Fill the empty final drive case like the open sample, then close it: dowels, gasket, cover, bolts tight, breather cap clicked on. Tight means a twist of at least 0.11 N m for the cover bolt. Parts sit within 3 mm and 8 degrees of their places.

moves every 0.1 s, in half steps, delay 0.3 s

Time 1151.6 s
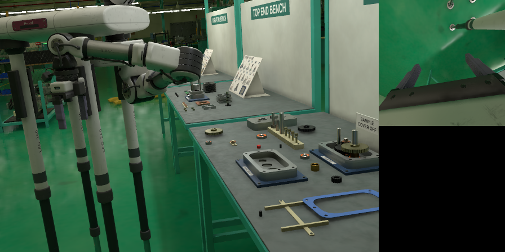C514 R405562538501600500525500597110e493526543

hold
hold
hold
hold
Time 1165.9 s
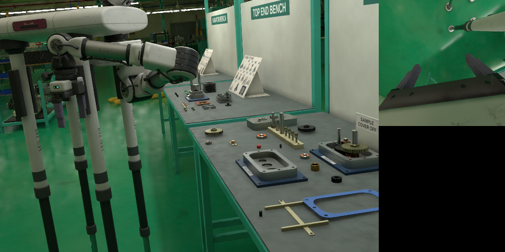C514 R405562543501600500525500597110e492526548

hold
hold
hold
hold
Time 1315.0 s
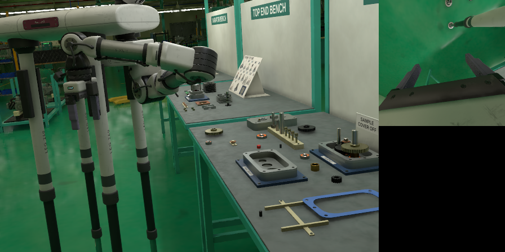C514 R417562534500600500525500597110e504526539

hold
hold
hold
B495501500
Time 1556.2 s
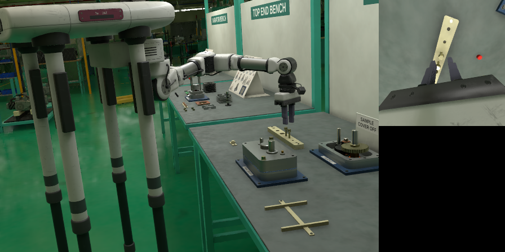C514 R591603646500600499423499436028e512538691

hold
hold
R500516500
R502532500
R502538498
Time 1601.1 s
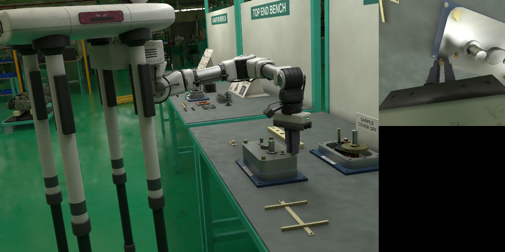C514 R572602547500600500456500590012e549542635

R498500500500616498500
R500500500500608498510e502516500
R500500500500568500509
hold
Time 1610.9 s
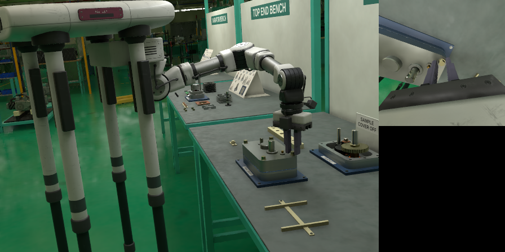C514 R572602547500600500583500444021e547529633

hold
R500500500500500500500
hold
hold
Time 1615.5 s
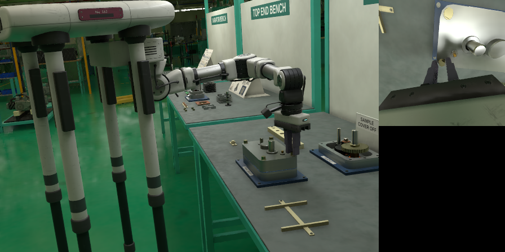C514 R572602547500600500433500574021e549540635

R500500500500384502500
R500500500500384500500
R500500500500384500500
R500500500500384500500
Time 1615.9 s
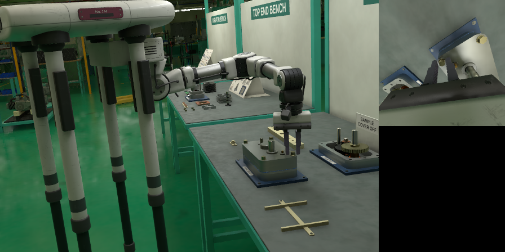C514 R572602547500600500400500507021e549538635

R500500500500382500500
R498500500500382500500
R500500500500384500500
R500500500500384500500
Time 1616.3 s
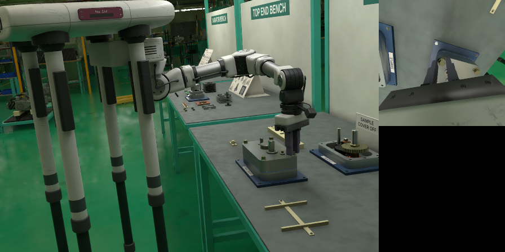C514 R572602547500600500438500421021e548535634

R500500500500384500500
R500498500500384500500
R500498500500384500500
R500500500500384500500e498492498
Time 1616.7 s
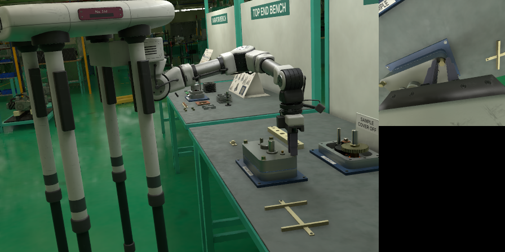C514 R572602547500600500510500401021e548532634

R500500500500392500479
R500500500500432500500
R500500500500474500500
hold
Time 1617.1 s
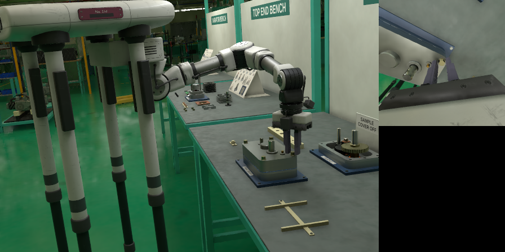C514 R572602547500600500588500452021e547529633

hold
hold
hold
hold
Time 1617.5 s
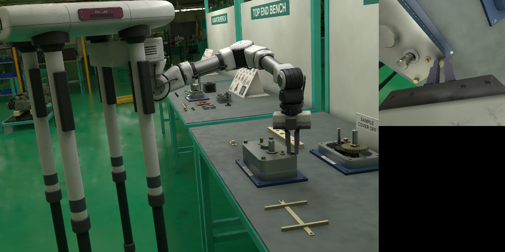C514 R572602547500600500596500471012e547528633

R500502500
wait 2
R500504500500548500500
R500504500500598500500
R500504500500616500500
R500504500500618500500
R500504500500618500500
R500504500500618500500
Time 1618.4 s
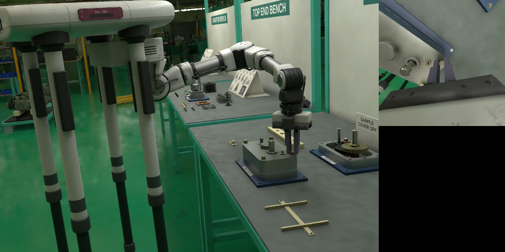C514 R572602547500600500580500440012e548530633

R500504500500618500500
R500504500500618500500
R500504500500618500500
R500504500500618500500
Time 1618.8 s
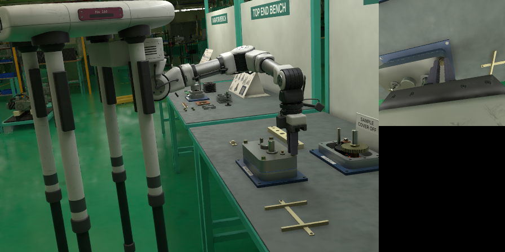C514 R572602547500600500506500400012e548533634

R500504500500618500500
R500504498500618500500
R500504498500618500500
R500504498500618500500
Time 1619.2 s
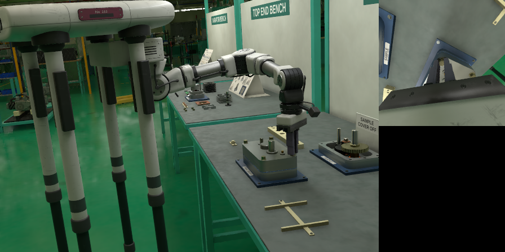C514 R572602547500600500427500431012e548536634

R500504500500618500500
R500504500500618500500
R500504498500618500500
R500504498500618500500
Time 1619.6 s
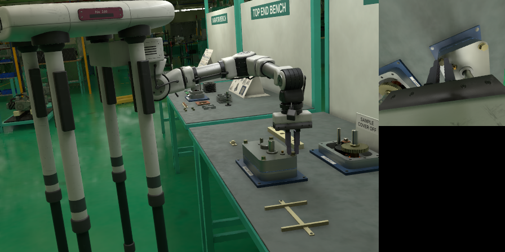C514 R572602547500600500402500522012e549539635

R500504498500618500500
R500504498500618500500
R500504500500618500500
R500504500500618500500
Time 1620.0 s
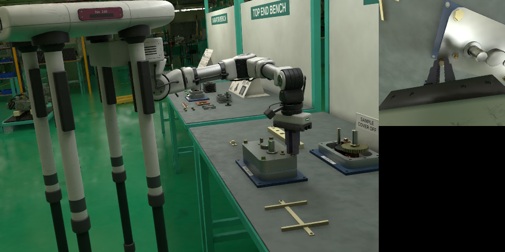C514 R572602547500600500454500589012e549540635

R500504498500618500500
R500504498500610500510e500514500
R500504498500570500509
R500502500500526500500
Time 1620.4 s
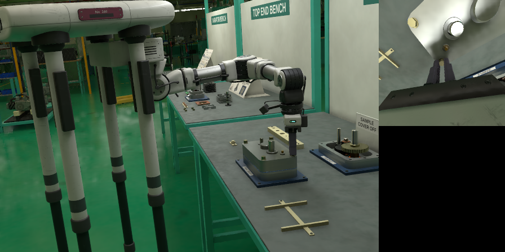C514 R572602547500600500538500592012e549542635

R500502500
R500500500498494500500
R500500500498452500500
R500500500500408500500
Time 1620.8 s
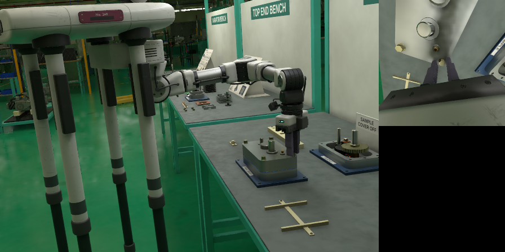C514 R572603547500600500573500569022e549543635

R500500500500388500500
R500500500500384500500
R500500500500382502500e502498500
R502500500500384502500
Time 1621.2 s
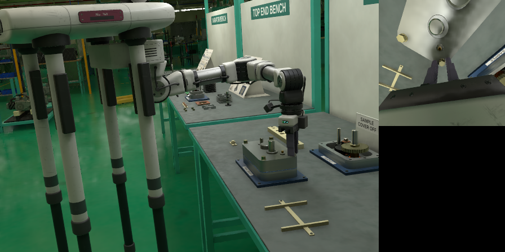C514 R572603547500600500535500594021e549542635

R500502500500384500500
R500502500500384500500
R500498500500384500500
R500500500500382500500
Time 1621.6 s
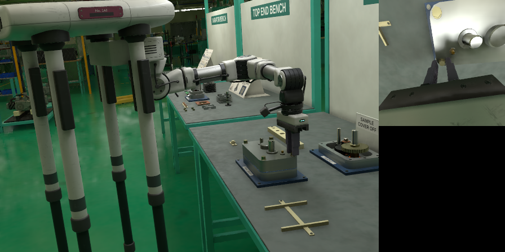C514 R572603547500600500451500587021e549541635

R500500500500382500500
R500500500500384500500
R500500500500384500500
R500500500498384500500
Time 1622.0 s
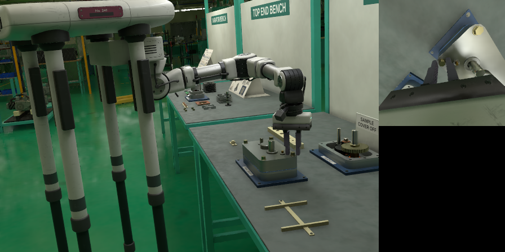C514 R572603547500600500402500518021e549539635

R500500500498384500500
R500500500500384500500
R500500500500384500500
R500500500500382502500
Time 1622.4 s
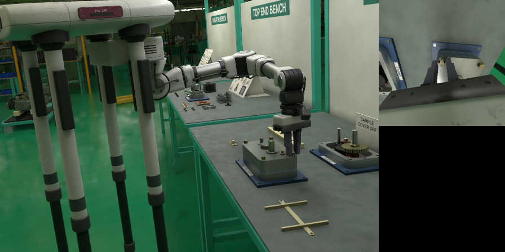C514 R572603547500600500416500445021e549537635

R500502502500382502500
R500500500500384500500
R500500500500384500500
R500500500500384500500
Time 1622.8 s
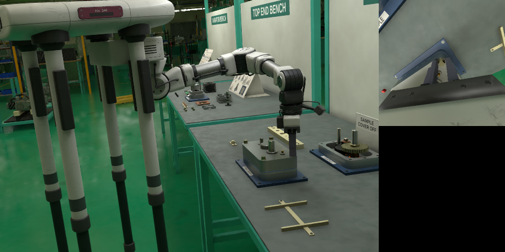C514 R572603547500600500500500400021e548533634

R500500500500384500500
R500500500500392500479
R500500500500432500500
R500500500500476500500
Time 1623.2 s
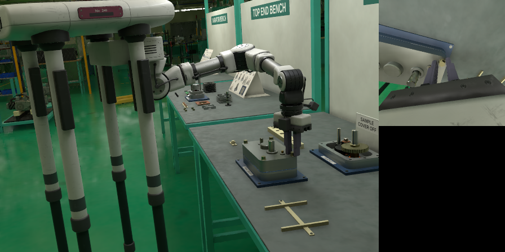C514 R572603547500600500569500427021e548530634

R500500500500496500500
hold
hold
hold
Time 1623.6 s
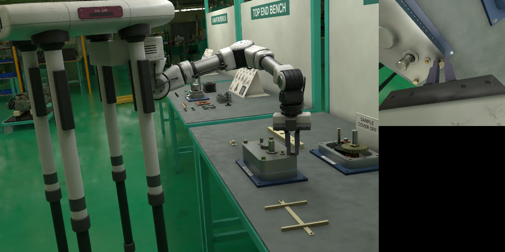C514 R572603547500600500596500471012e547528633

hold
R500500500500548500500
R500500500500598500500e503524505
R500500500500616500500
R500500500500616500500
R500500500500616500500
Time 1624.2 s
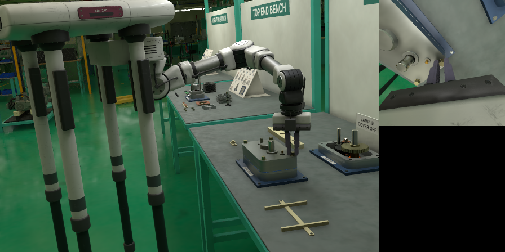C514 R572603547500600500586500449012e548530634

R500500500500616500500
R500500500500616500500
R500500500500616500500
R500500500500616498500
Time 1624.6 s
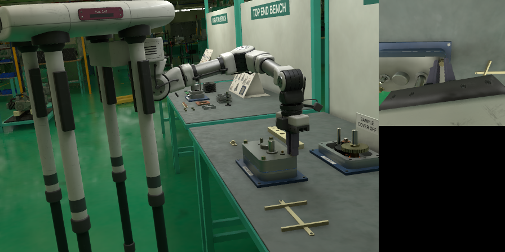C514 R572603547500600500516500401012e548534634

R500500500500616498500
R500500500500618500500
R500500500500618500500
R500500500500616500500
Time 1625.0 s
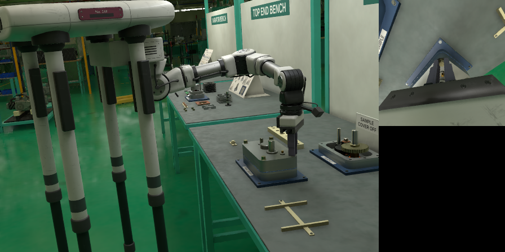C514 R572603547500600500435500424012e549536635

R500500500500616500500
R500500500500616500500
R500500500500616500500
R500500500500618498500
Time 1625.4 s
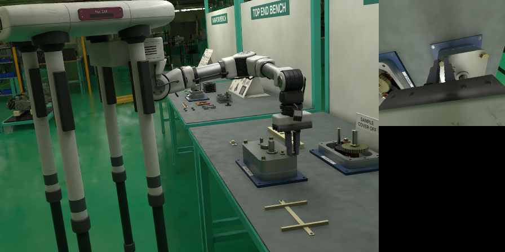C514 R572603547500600500401500490012e549538635

R500500500500618498500
R500500500500616500500
R500500500500616500500
R500500500500616500500e500512500
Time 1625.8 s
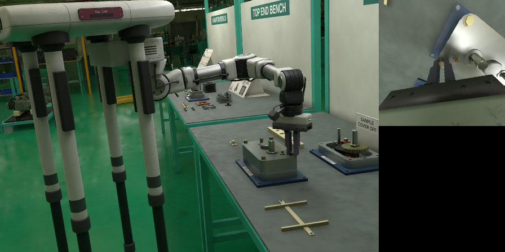C514 R572603547500600500437500577012e549541635

R500500500500616500500
R500500500500616498500
R500500500500610498500
R500500500500570500500
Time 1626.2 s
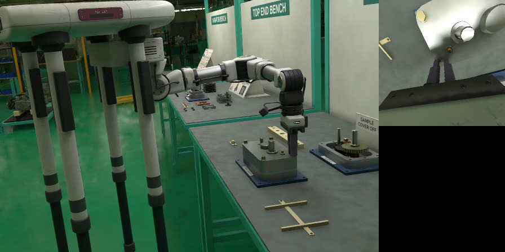C514 R572603547500600500518500598012e549543635

R500500500500526500500
R500500500500506500500
hold
hold
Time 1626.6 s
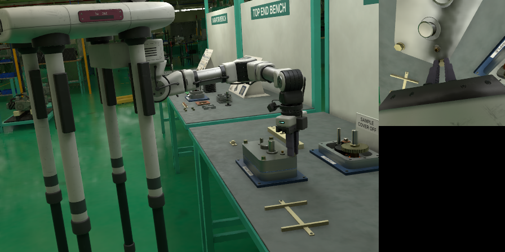C514 R572603547500600500572500569013e549543635

R500500500500500500510
R500500500500500500509
hold
hold
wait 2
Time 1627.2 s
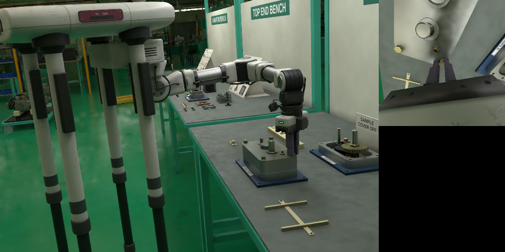C514 R572603547500600500573500569013e549543635

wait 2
R500474500
R499448504
R496432522500494500500
R494434546500486500500
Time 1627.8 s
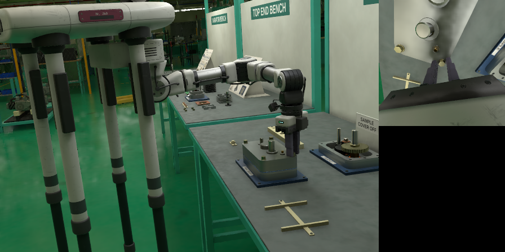C514 R572601547500600500573500569022e549542635

R491458572500478500500
R486488589500472500503
R485508597500468502500
R484516601500468502504
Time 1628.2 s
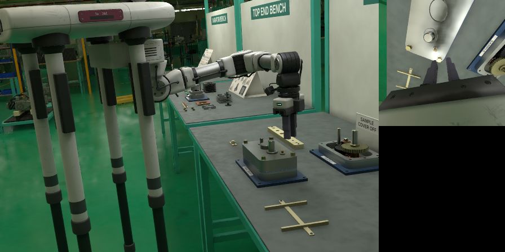C514 R570589557500600500566500575022e546536644

R486518601502470500500
R486518601502470500500
R484518599500468502500
R484518599500468502500
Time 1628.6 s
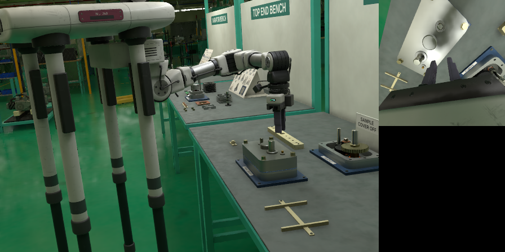C514 R567591576500600499549500587026e540536659

R486516601502468500500
R486516601502468500504
R486518599500470500500
R486518599500470500505
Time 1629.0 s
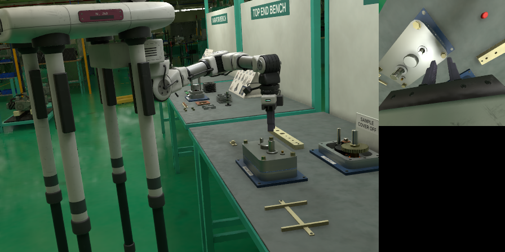C514 R564595597500600500527500596026e527538677

R484520599500468500500
R485524595500470500500
R488542579500476502500
R492556557502482502500
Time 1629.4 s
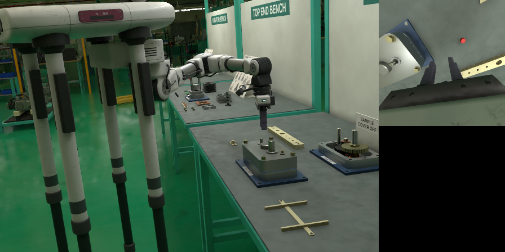C514 R560599622501600500500500600031e506540695

R496562534502490500500e480536511
R498554514
R499532504500498500500
hold
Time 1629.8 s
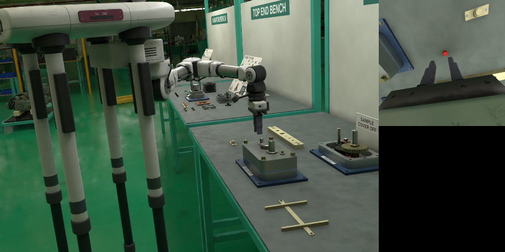C514 R558608635500600500487500599031e497544700

hold
hold
hold
hold
hold
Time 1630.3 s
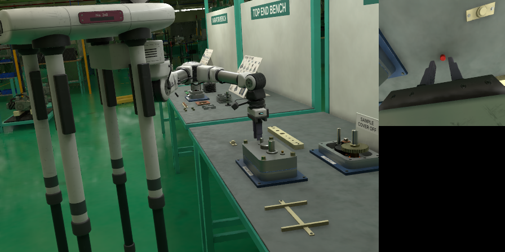C514 R558614636500600500485500599031e496548701

R502518502
R503536505
R503540505
R502534502
R500520500
hold
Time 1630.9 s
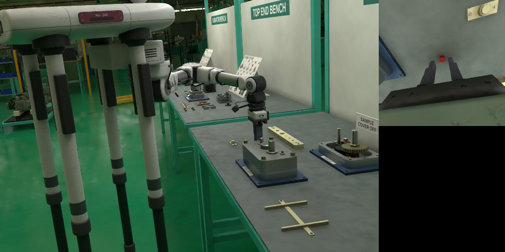C514 R558618636500600500485500599031e496550701

hold
R500500500500500500469
hold
hold
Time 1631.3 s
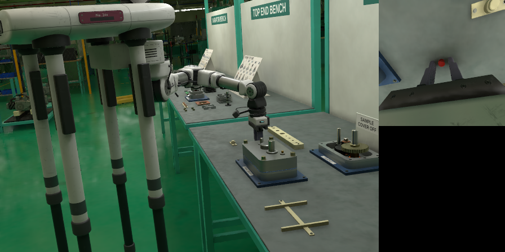C514 R558623636500600500485500599031e496552701

hold
hold
hold
hold
hold
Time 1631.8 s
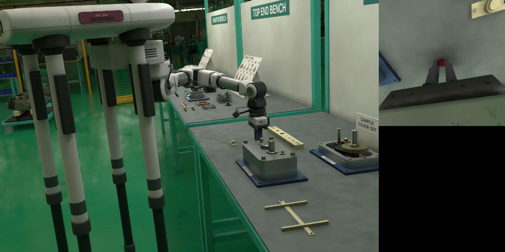C514 R558623636500600500485500599015e496552701

R500474498
R501446496
R500430488
R501424474
R503430452
R504444430500500500500
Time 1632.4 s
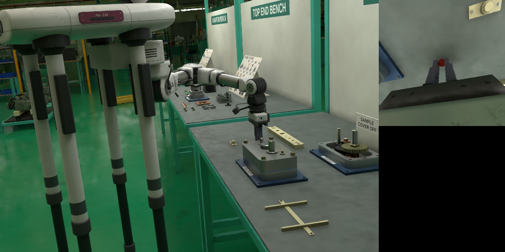C514 R558615636500600500485500599015e496547701

R507460414
R506472408
R507478404
R507480402500498500500
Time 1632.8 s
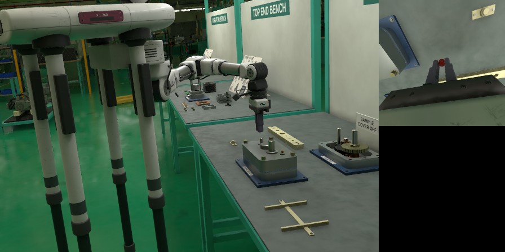C514 R559602626500600500485500599015e503541697

R507480402
R505480401
R505478401e564494428
R507478404
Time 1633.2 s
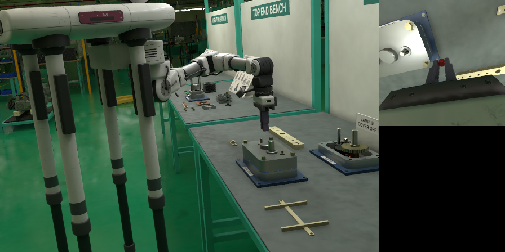C514 R561597605500600500485500599015e519537685

R507480404
R507480404
R507480402
R507486404498498500500
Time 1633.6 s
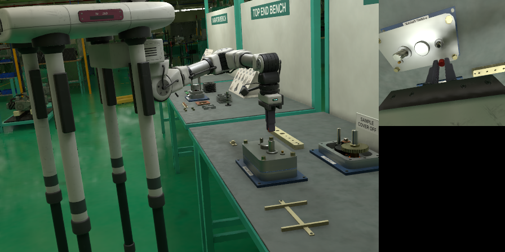C514 R562592584500600500484500599015e533535669

R505510416
R504534432
R503548460
R501550484
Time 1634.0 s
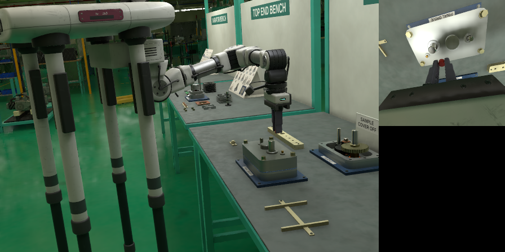C514 R564588563500600500484500599015e543532650

R500532498
R500510500
hold
hold
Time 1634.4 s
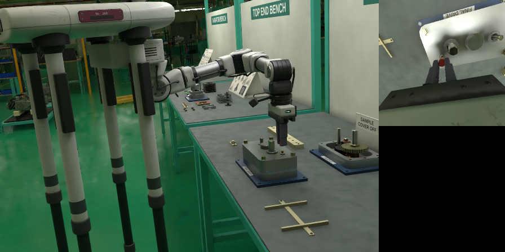C514 R565598553500600500484500599015e547537641

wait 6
R502502502
R502506502
R502508502
R500510500
